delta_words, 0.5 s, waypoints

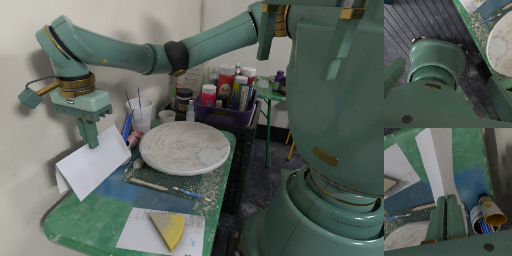R -216 282 414, 1 100 0, -93 1 37, 2. L 155 74 343, 0 100 0, -48 0 88, 110. Camera 1067, 2 50 87, 100 -3 0

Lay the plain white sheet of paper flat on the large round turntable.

R right 75 away 47 cw 1 close 2 L right 0
